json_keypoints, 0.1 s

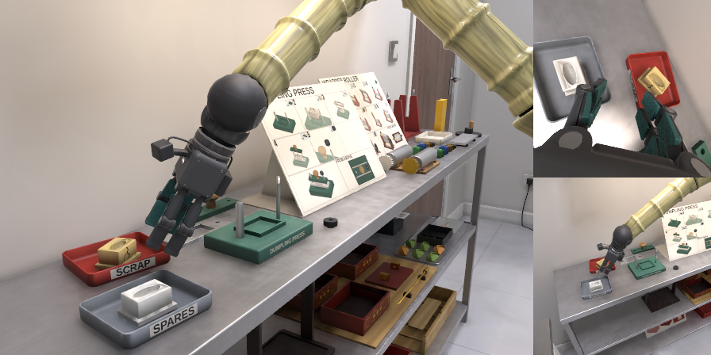R 765 99 88, 49 13 -86, 47 -87 14, 60. Camera 420 768 373, 25 -93 -26, -97 -26 -1
{"arm": {"points": [705.7, 83.8, 191.2, 746.4, 134.1, 82.5, 783.8, 64.2, 93.6]}}

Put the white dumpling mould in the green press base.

{"arm": {"points": [706.9, 103.9, 199.0, 724.7, 150.8, 82.9, 774.0, 88.5, 92.9]}}
